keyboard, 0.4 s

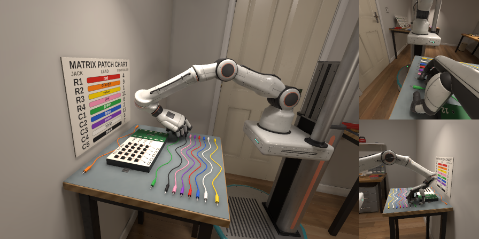R 34 397 870, 24 86 45, 94 -9 -32, 27, tips 22 31 157, 24 96 157, 9 62 106, -14 57 94, -30 56 85. Base. Camera 413, 3 34 94, 100 -9 0

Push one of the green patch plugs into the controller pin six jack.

> f16 w1 x16 thumb 2 10 0 index 1 -4 0
